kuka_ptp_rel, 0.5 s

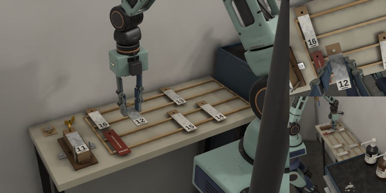R joints -19 28 -1 112 0 41 19, 457 138 97, 0 -1 -100, -1 -100 1, 35. Torso joints 396. Base. Camera -452 579 738, 76 -41 -51, -48 -88 -1

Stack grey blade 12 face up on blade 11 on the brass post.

PTP_REL {A1 -11.43, A2 5.86, A3 1.11, A4 -12.16, A5 -0.67, A6 6.35, A7 12.86}
GRIP(26.2)
